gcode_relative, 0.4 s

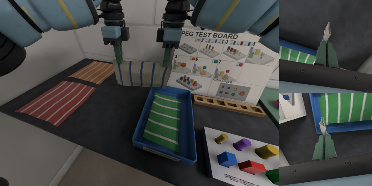R 594 -59 189, 0 0 -100, -100 9 0, 2. L 607 128 189, 1 0 -100, 100 -7 1, 2. Base. Head 6 43. Camera 230 8 361, 73 7 -68, 10 -100 0

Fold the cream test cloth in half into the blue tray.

T1 G91 G1 X-2.6 Y-10.6 Z8.6 A0.0 B-0.1 C8.1 S2.8
T2 G91 G1 X-28.1 Y-11.6 Z8.3 A0.0 B0.1 C7.9 S3.1
